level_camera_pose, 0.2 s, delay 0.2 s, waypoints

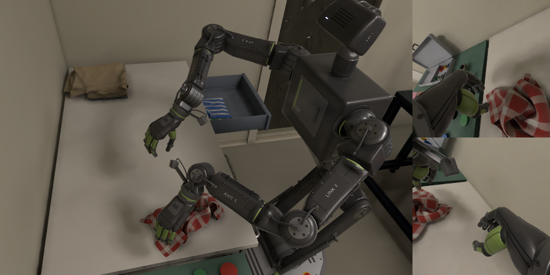R -107 781 798, -10 99 -3, -82 -10 -56, 36, tips 15 22 124, 21 72 126, 4 72 125, -13 73 122, -28 75 109. L -59 874 543, -1 100 -2, 73 2 68, 32, tips 15 -23 124, 21 -70 125, 4 -70 125, -13 -71 122, -28 -73 109. Base. Camera 1759, 4 66 75, 100 -6 0
R473695450490599497418490444036t500500500i500500500m500500500r500500500l500500500 L485718386499600498573502568032t500500500i500500500m500500500r500500500l500500500 B500500500

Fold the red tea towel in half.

R473695450490599498417491445036t499500500r500501500l500501500 L485721385499600498573502568032
